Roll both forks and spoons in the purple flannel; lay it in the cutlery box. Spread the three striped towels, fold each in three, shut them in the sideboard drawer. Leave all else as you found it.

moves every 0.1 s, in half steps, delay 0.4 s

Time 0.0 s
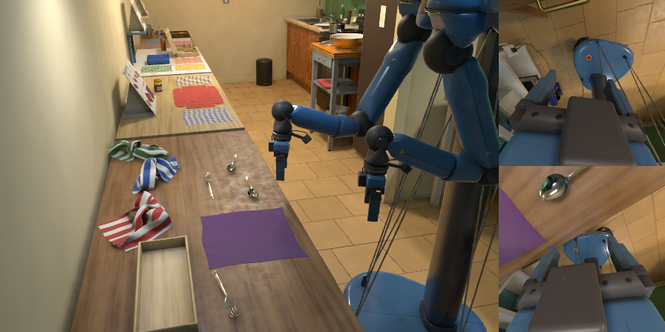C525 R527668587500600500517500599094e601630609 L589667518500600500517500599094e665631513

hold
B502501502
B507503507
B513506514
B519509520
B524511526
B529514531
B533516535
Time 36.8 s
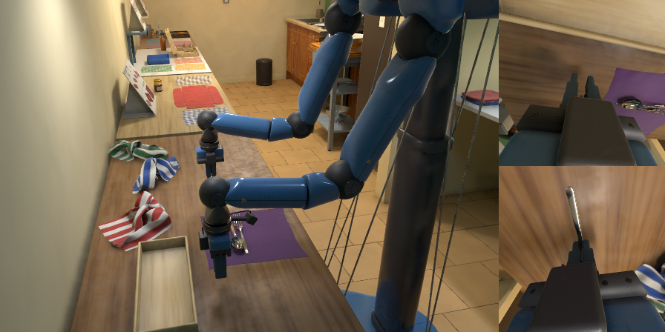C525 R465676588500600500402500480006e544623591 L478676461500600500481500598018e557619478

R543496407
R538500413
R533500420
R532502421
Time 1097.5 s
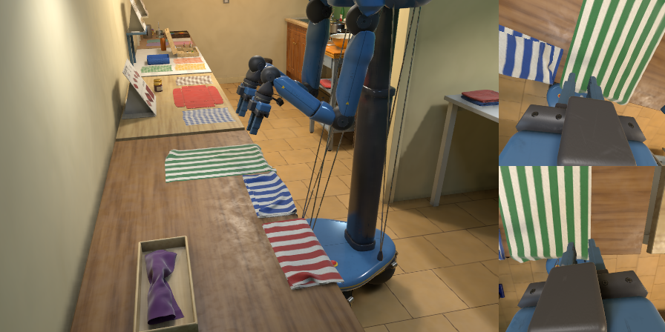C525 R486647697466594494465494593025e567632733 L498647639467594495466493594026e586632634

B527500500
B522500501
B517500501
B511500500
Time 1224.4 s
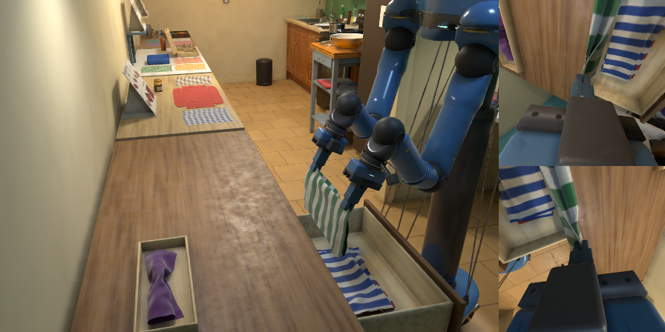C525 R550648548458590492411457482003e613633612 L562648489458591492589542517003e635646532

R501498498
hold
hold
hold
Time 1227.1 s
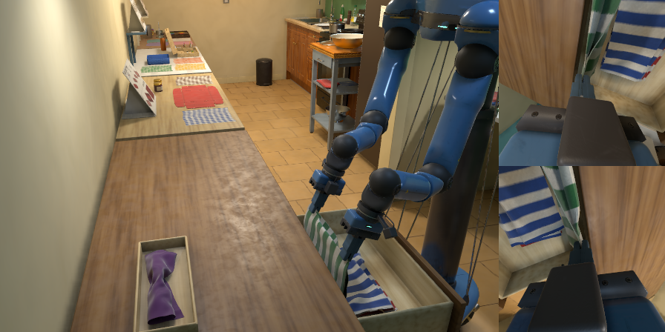C525 R548680536463593493409462482003e612629608 L561680476463593493591538518003e639647532

R532538507 L532536507
R534536508 L534534508
R534534508 L534534508
R537534508 L537534508
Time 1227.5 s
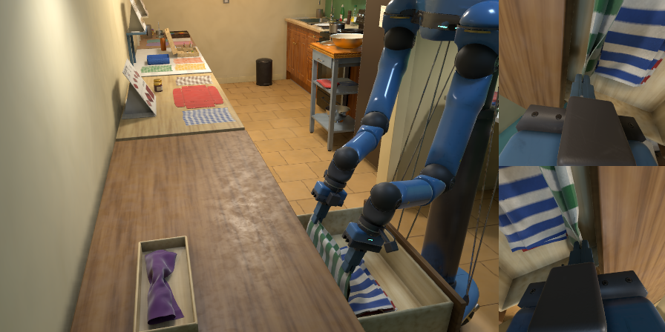C525 R552689536463593493409463482003e614631609 L564689476463593493591537519003e642649534

R537534508500500497500 L537534508500500497500
R537534508 L537534508
R535534506 L537534508500500497500
R537534508502500497500 L537534508500500497500
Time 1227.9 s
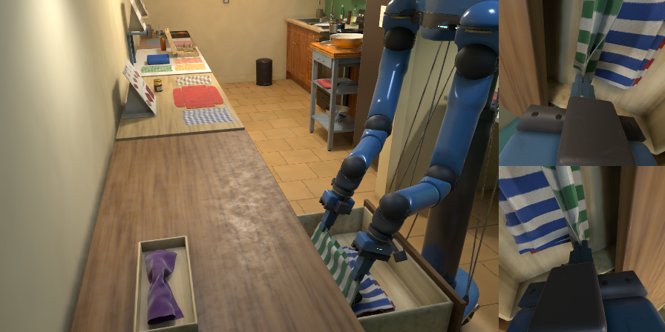C525 R560698538463593493409463482003e619636613 L572698478463593493591537519003e650652540

R537532508501500496500 L537534508501500496500
R537532508 L537532508
R534528508 L532526507
R530522507501500498500 L530522507
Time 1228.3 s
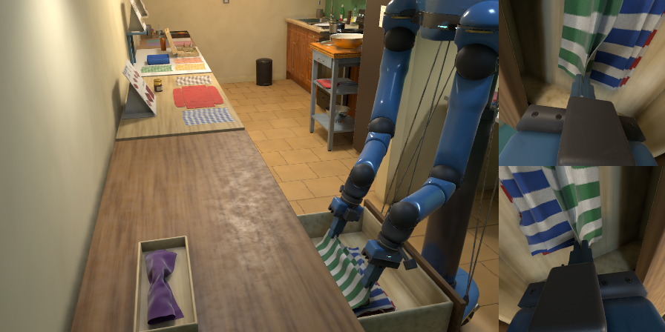C525 R568706540465593493409464482003e623639615 L580706479465593493592536518003e655654544

R522514504 L522514504
R513508502 L513508502
R506504502 L506504502
hold
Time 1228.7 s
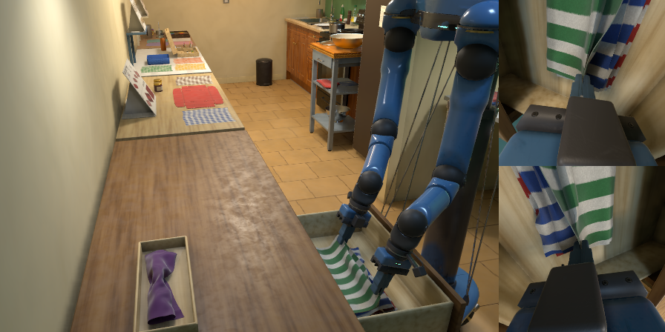C525 R575712541466594493408465482003e626641617 L587712481466594493592534518003e658654547

hold
hold
L500498500
R500498500500500500540 L500498500501500498540
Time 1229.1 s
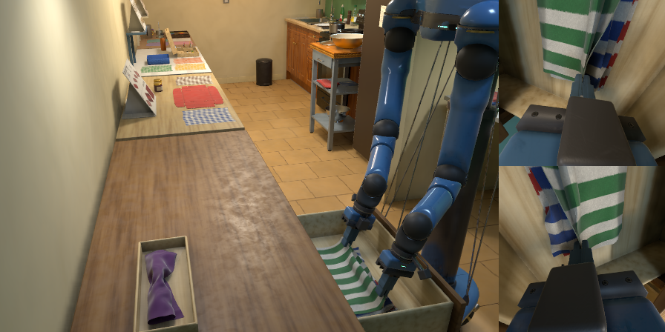C525 R578715542466594494408466482003e627642618 L591715482466594493592534518003e660655548

R502496501500500500540 L502496501501500498540
R503494500500500497540 L503494500501500498540
R504492501500500497540 L504492501501500498540
R503492502501500498540 L504492501498500499540
R503494502501500498532 L503494502498500499539
R503496500 L502496501501500498500
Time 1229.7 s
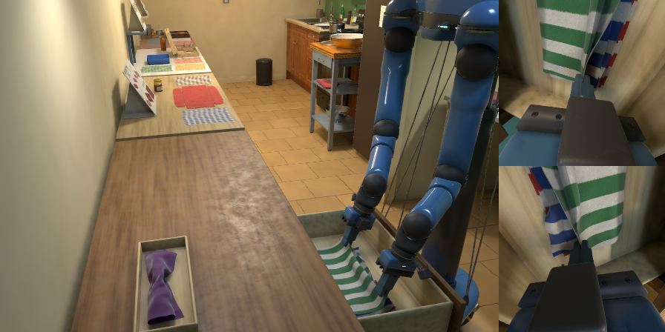C525 R578714542466594494408466482003e627642618 L591714482467594494592534519003e659655548

hold
R500500500
hold
L500498500
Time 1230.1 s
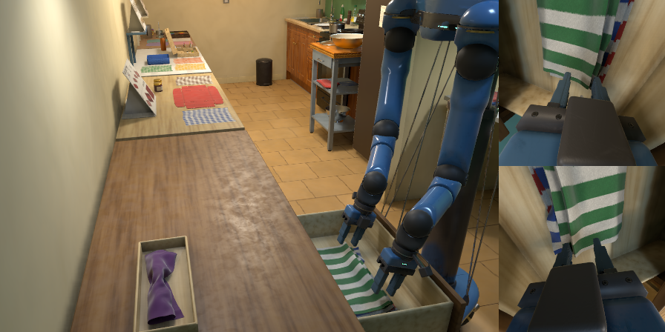C525 R579713542468595494407467482043e627642618 L591713482468594493593533518043e660655549

hold
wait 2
R500496500 L500496500
R500492500500500497500 L500492500
R502484501502500494500 L502484501500500497500
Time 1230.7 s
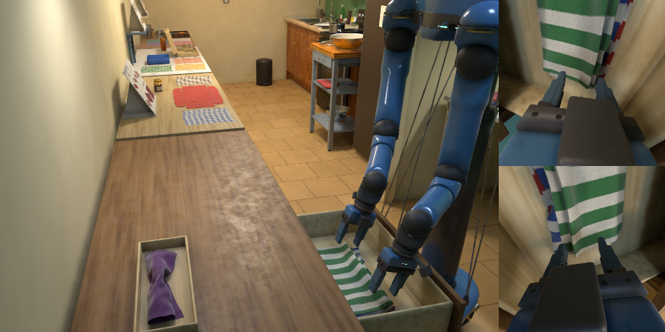C525 R579713542468595494407468482060e627642618 L592712482468595494593532519060e660655548

R502474504503500492500 L502476501501500496500
R499464504502500491500 L503466500501500496500
R501458506502500491500 L504456501502500494500
R500448510500500493500 L504448505
R498440516502500494500 L504440508
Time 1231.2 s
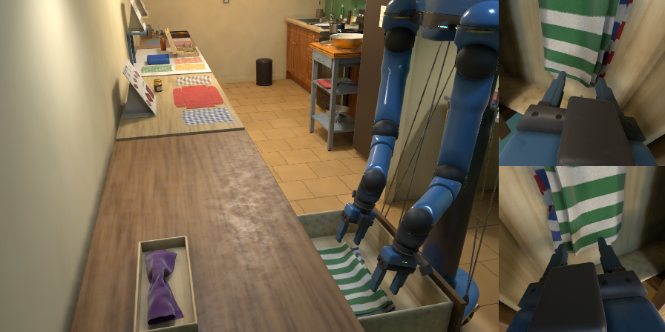C525 R580711542470595495407470481060e627642618 L592710482469595494593532519060e659655548

R494428528501500498500 L504428515
R492420541 L502420524
R490426550 L500424530
R488438556500500503500 L500438533499500502500
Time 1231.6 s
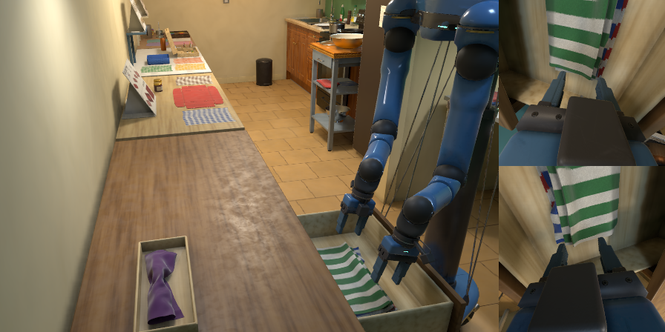C525 R579699544477597495405476481060e626642620 L592699482472596495594528519060e658654547

R488460559 L500460533
R488478559501500506500 L502478531502500501500
R484486561500500507500 L500486530
R485488564500502507500 L499488532500502503500
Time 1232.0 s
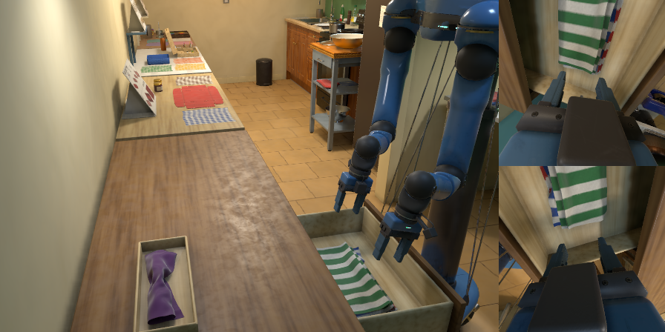C525 R578683553477597495405476481060e626646627 L593683488472596494594529519060e659654548

R487490568500502507500 L500488533
R487490568500500507500 L500488533
R486490572500500507500 L501490536
R486492575500500507500 L498490536500500503500
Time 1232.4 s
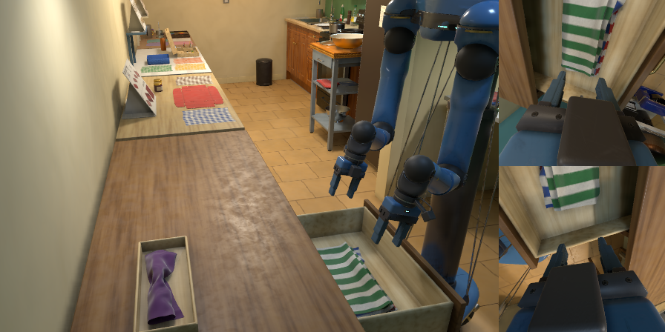C525 R575677567472596494406472481060e629650636 L593677495471595494594530519060e661655551

R484492578500500507500 L498490536
R484492581500500507500 L500492537
R485494584500500507500 L498494539499500502500
R482494587500502507500 L497494540
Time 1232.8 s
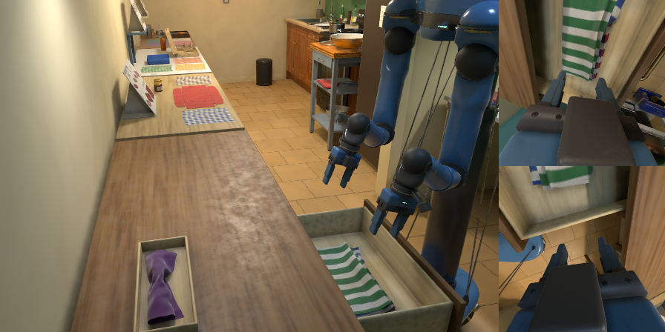C525 R572675580468595493407467482060e632653644 L593675502470595494593530518060e663655554

R481494591500502507500 L497494540
R485496594500500507500 L499496542502500501500
R482496597500500507500 L498496543500500503500
R481496598500500507500 L498496543
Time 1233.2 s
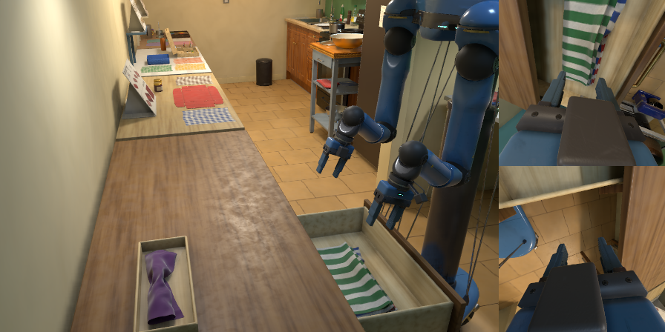C525 R569674599463593492409462482060e639655656 L593674510469595494593532518060e667655557

R484498591500500507500 L498498539
R487500580500500507500 L498500533
R490500557 L496500525500500503500
R492498534500502503500 L499500514
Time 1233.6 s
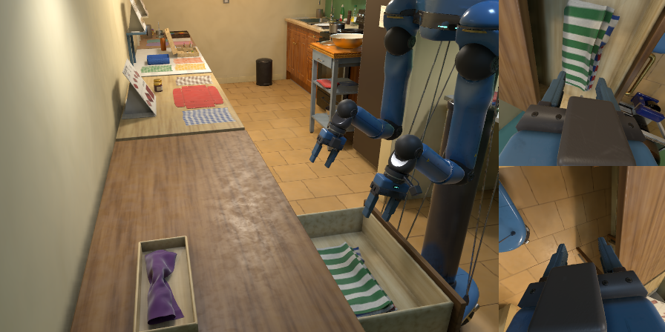C525 R564673622458590491412457482060e651655666 L592672521467594493593533518060e673655560

R495500516 L501500506
hold
hold
hold
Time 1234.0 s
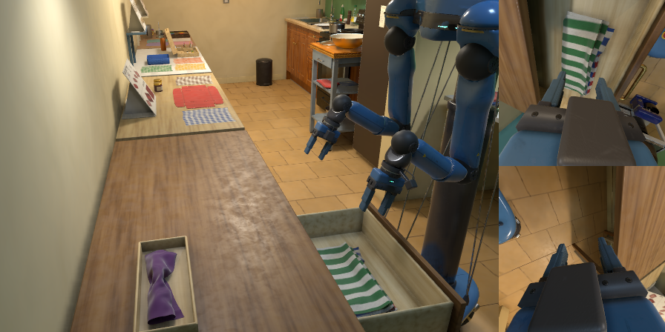C525 R562672637455589490413454482060e657654667 L592672527466594493592534518060e675655561

B500503500
B500511500
B500523499
B500534499
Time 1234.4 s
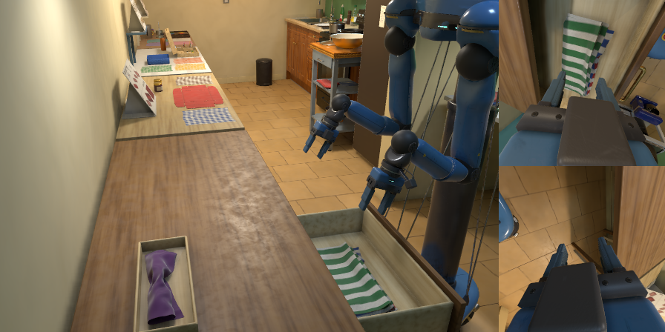C525 R562673639454588491413453483060e658654667 L592672528466594493592534518060e676655561

B500542500
B500548500
R501498498 B500551499
B500549499
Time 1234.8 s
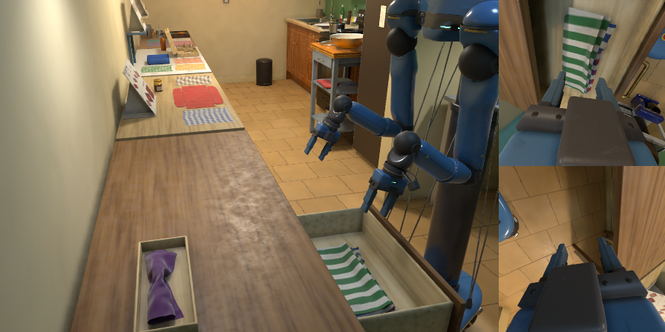C525 R563673634454588490413453484060e659654662 L593672522466594493592534518060e677655556

B500545499
B500539499
B500531499
B500519500
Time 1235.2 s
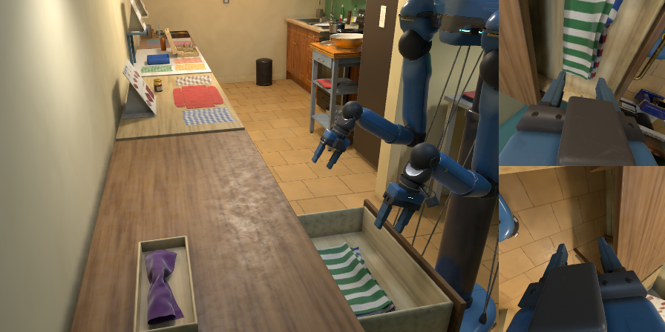C525 R568672609454588491413453483060e664654636 L598672497466594494592534518060e682655531

B500508500
hold
hold
hold
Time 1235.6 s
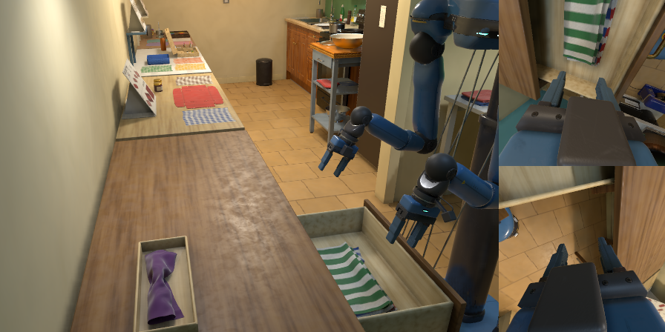C525 R571672595454588492413453483060e667654623 L600673483466594494592534518060e684655517

hold
hold
L505502506500500500473
L514506518499500502500
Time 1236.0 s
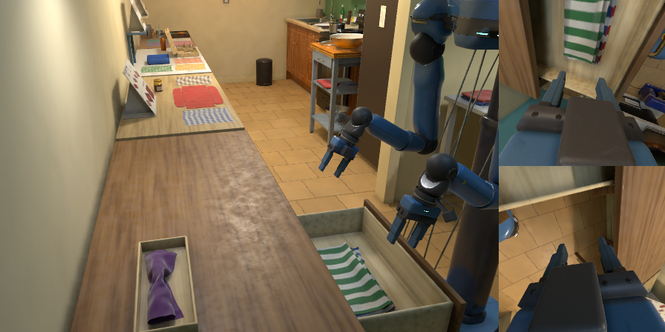C525 R571673596454588491413453484060e667654622 L600672484466594493592534518060e684655517

L525510534499500504500
L535516544
L543522550499500504500
L546526555500500507500
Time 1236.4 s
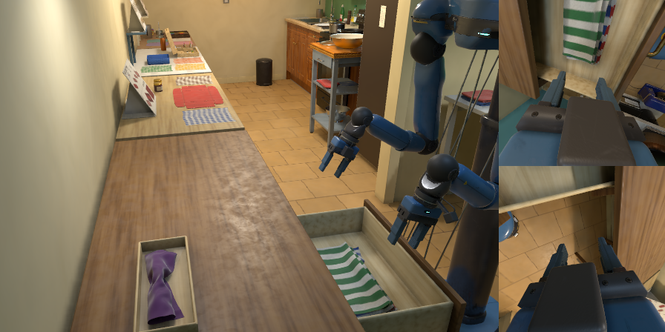C525 R571672595454588491413453484060e667654622 L601673484466594494592535518060e685655517

L545526554500500507500
L543526550499500504500
L539528542499500504500
L536530535500500507500
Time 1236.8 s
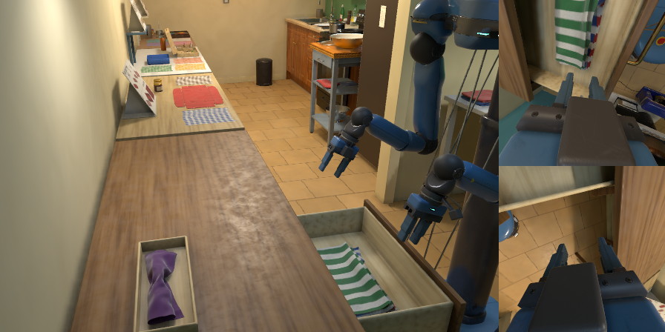C525 R571672595454588491413453484060e667654622 L609677495463593493591538518033e700651521

L534532531
L534532531499500504500
L534534528499500504500
L532534527499500504500
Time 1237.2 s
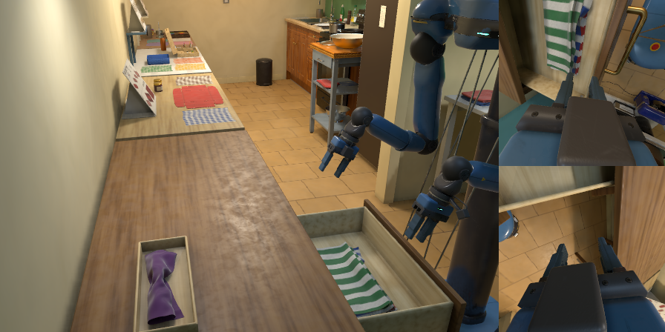C525 R571672595454588491413453484060e667654622 L619683505459591492589542517033e720643517

L531534526499500504500
L529534522499500504500
L522534517499500504500
L518532513499500504500
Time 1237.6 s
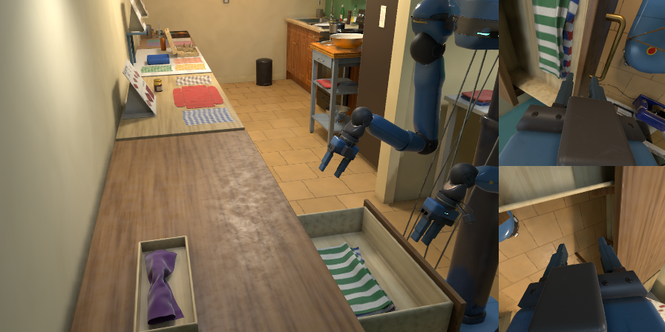C525 R571672595454588491413453484060e667654622 L627692512455589491587546517033e731634499

L512532511500500503500
L505530506500500503500
L501528506
L499528504
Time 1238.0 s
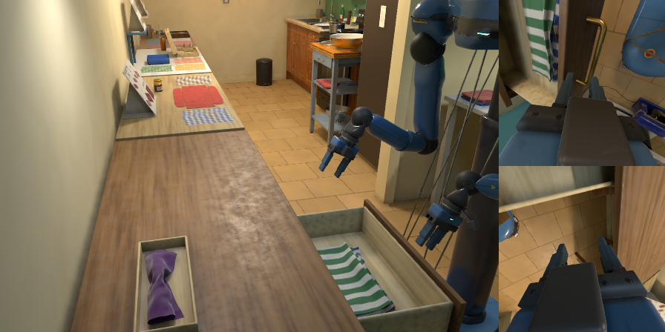C525 R571672595454588491413453484060e667654622 L632698515452587490586549517033e728632483

L496528502
L494526501
L493524500
L488524499
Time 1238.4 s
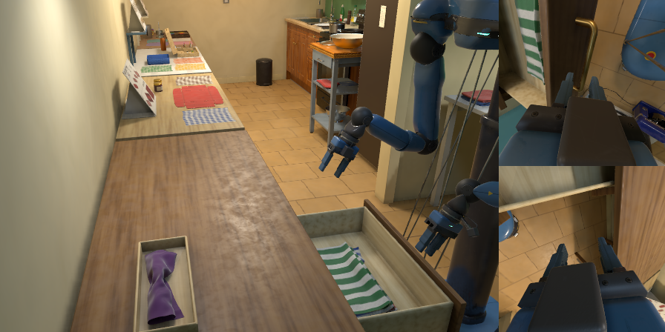C525 R571672595454588491413453484060e667654622 L633706517451587491585550517033e722633475

L486522499
L487518498
L490512497
L491506498
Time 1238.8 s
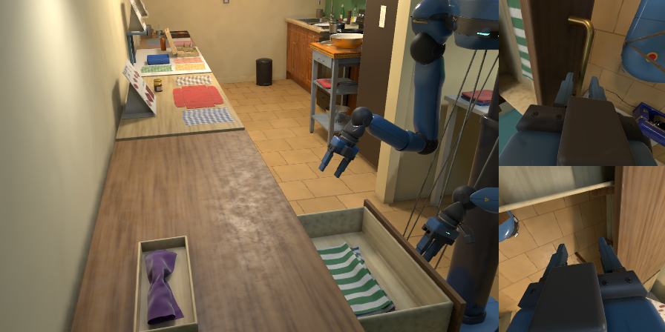C525 R571672595454588491413453484060e667654622 L631712517451587490585550517033e722635480

hold
hold
hold
L500500500500500500493
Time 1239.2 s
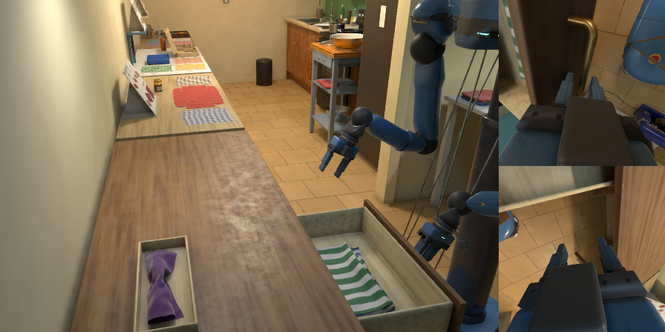C525 R571672595454588491413453484060e667654622 L629715517451587491585550517033e723636485

hold
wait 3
L500500500500500500493
hold
L500500500500500500493
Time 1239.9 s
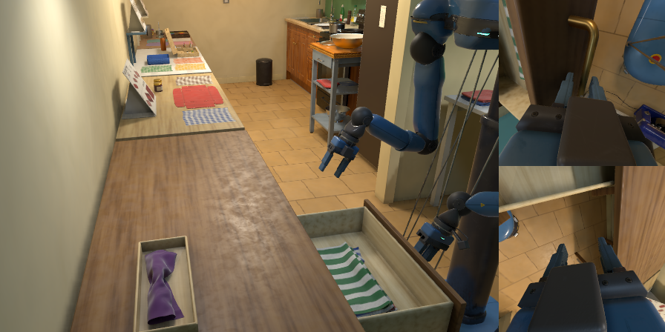C525 R571672595454588491413453484060e667654622 L628715517451587491585550517033e723637486

hold
L500498500500500500496
hold
L500498500500500500496
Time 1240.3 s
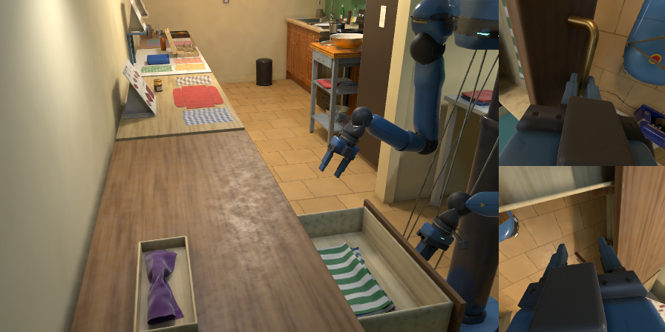C525 R571672595454588491413453484060e667654622 L628715517451587491585550517013e723637486

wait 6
L491498498
L480498497
L460498493
L441498488
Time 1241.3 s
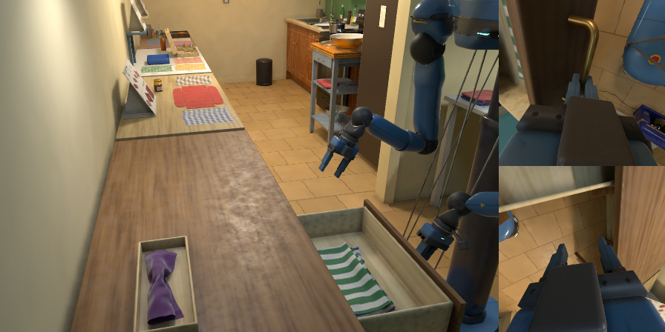C525 R571672595454588491413453484060e667654622 L628715517451587491585550518012e723637486

L428498486
L422496484
L422496484
L422496484
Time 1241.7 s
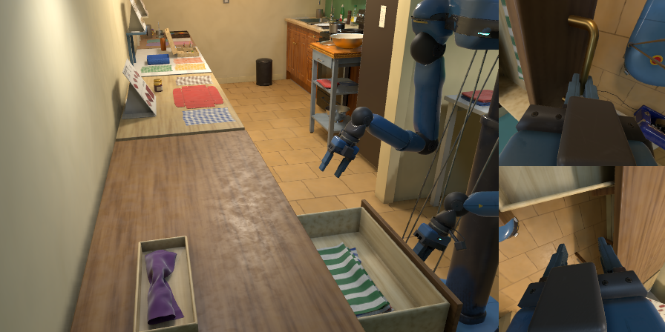C525 R571672595454588491413453484060e667654622 L624715516451587491585549518012e723639493

L426496485
L431496485
L434496488
L437496488
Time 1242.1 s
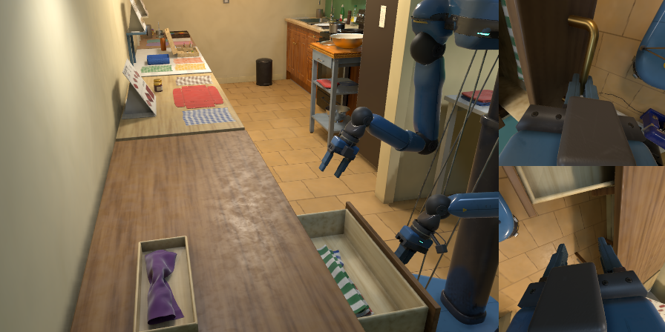C525 R571672595454588491413453484060e667654622 L609715513452587491585549518012e714646507

L438498489
L441498488
L446496489
L447496490
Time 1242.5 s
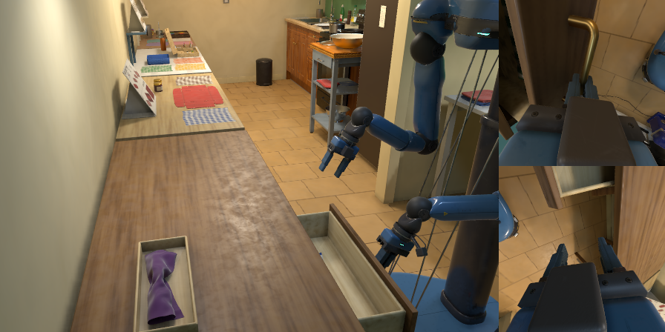C525 R571672595454588491413453484060e667654622 L593715509452587491585549518012e701651511

L450496490
L453498492
L458498493
L462498494
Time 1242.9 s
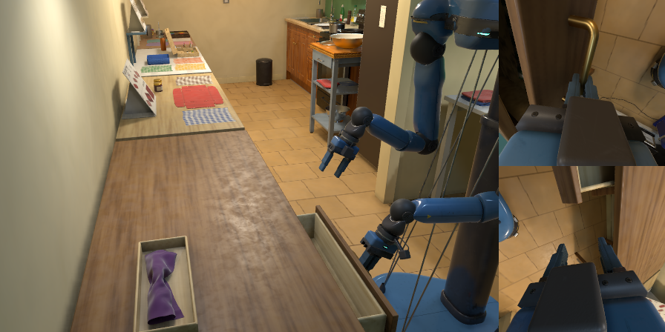C525 R571672595454588491413453484060e667654622 L579715507451587491585549518012e686655512

L465498494
L466498495
L471498496
L475496496
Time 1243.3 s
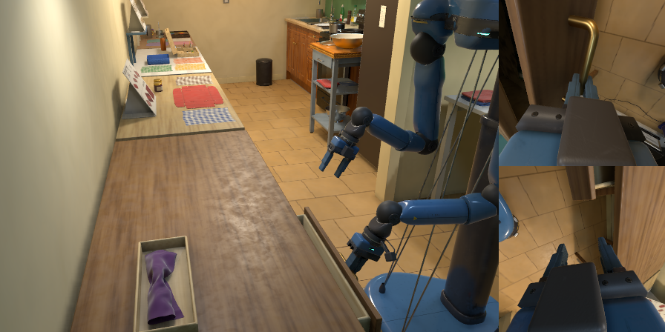C525 R571672595454588491413453484060e667654622 L570715505451587491585549518012e678655512

L477496498
L477498498
L480498497
L481498498
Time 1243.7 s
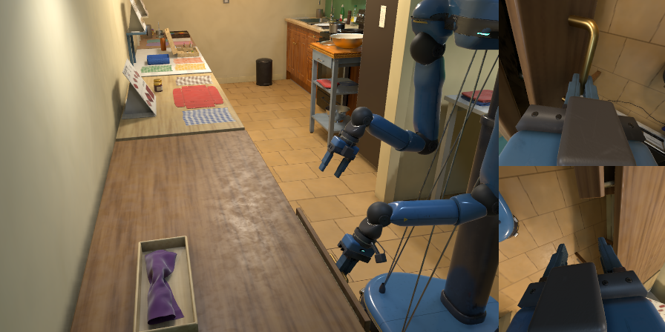C525 R571672595454588491413453484060e667654622 L563715503451587491585549518012e670655512

L481498498
L483498500
L486498499
L488498499
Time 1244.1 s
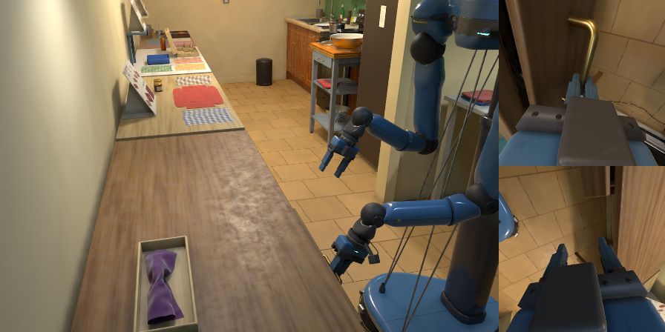C525 R571672595454588491413453484060e667654622 L559715502451587491585549518012e667655512

L490498500
hold
L494498501
hold
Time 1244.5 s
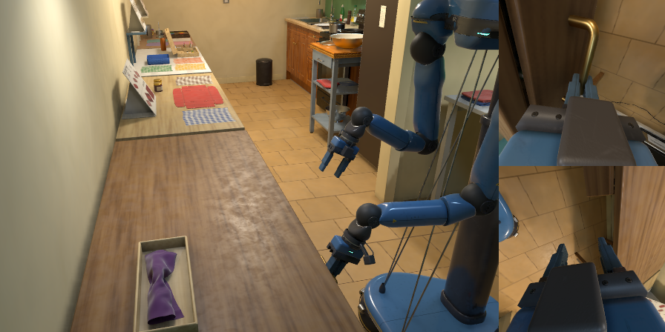C525 R571672595454588491413453484060e667654622 L555715502451587491585550518012e663654512

hold
hold
L492498501
L490498500
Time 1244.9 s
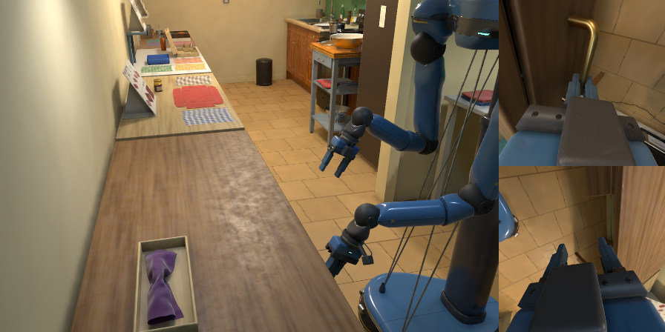C525 R571672595454588491413453484060e667654622 L554715502451587491585549518012e662654512

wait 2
L490498500499502502521
L492498501
L494498501
hold
L502502501
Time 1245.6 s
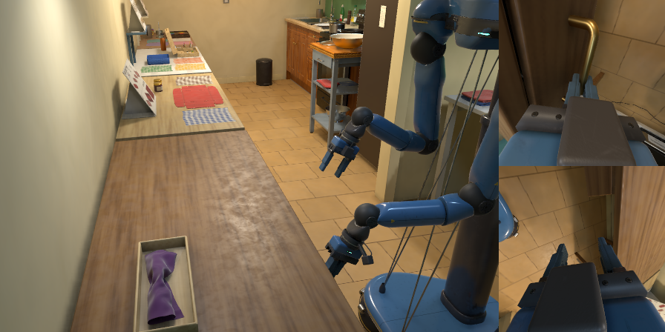C525 R571672595454588491413453484060e667654622 L554715502452587491585549518012e662654512

L502500501
hold
L503500500
hold
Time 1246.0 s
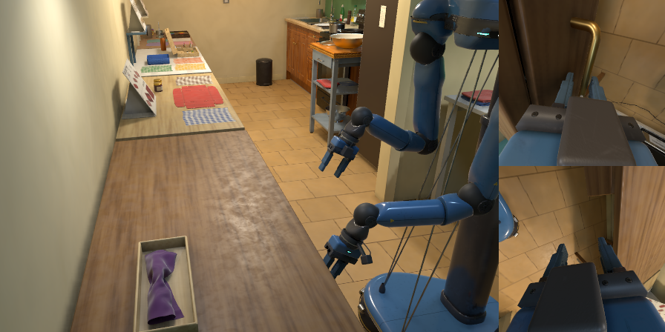C525 R571672595454588491413453484060e667654622 L554715502451587491585550517033e662654512

hold
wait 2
L502502501
hold
hold
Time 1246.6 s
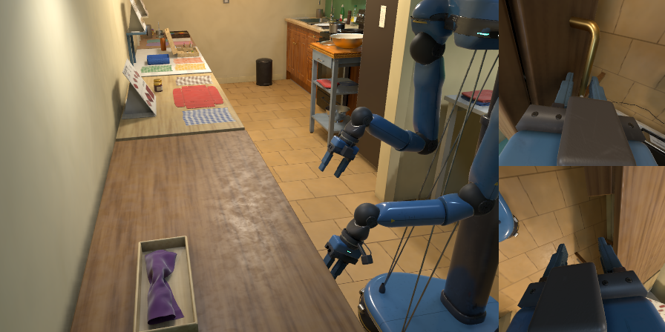C525 R571672595454588491413453484060e667654622 L554715502451587491585550517033e662654512

hold
L503496500
L503492500
L507484500
L513476502
L519466504
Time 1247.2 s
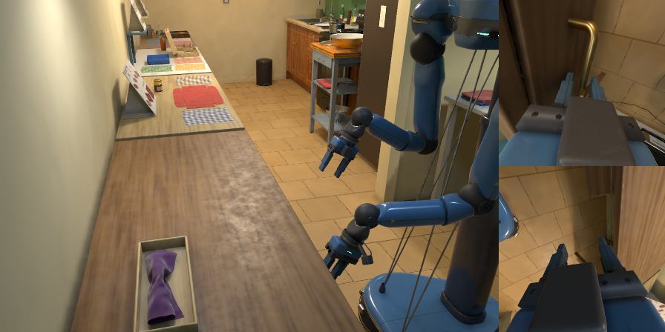C525 R571672595454588491413453484060e667654622 L554715502451587491585550517033e663654512

L524460505
L529456504
L535452504
L547446498500500497500
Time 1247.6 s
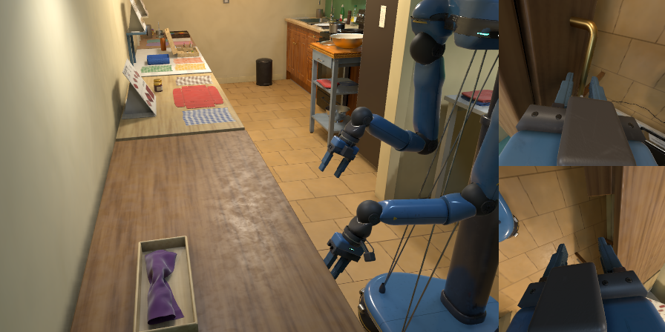C525 R571672595454588491413453484060e667654622 L557711502451587491585550517033e666655512

L550446493
L532466494
L511490498
hold
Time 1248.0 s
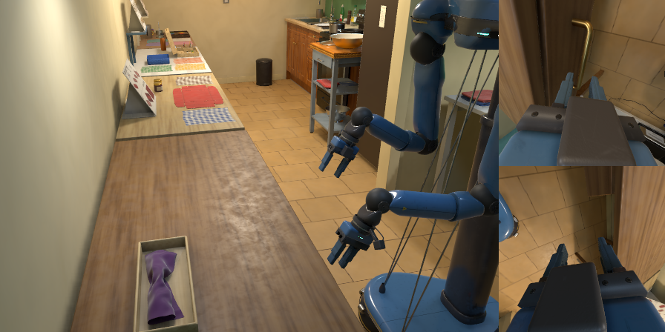C525 R571672595454588491413453484060e667654622 L563702503451587491585550517033e671655512

hold
hold
hold
L500498500
